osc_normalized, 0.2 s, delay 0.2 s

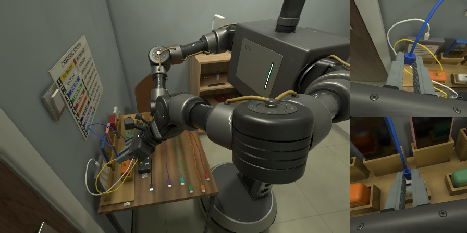R 673 -108 96, 86 -13 -50, -15 -99 0, 11. L 680 123 267, 78 -14 -60, -26 -96 -11, 15. Base. Camera 596 525 728, -20 -75 -63, -96 29 -4

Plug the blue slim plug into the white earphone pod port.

[-0.004, 0.019, -0.026, 0.000, 0.000, 0.000, 1.00, 0.000, 0.000, 0.000, 0.000, 0.000, 0.000, 1.00, 0.000, 0.000, 0.000]
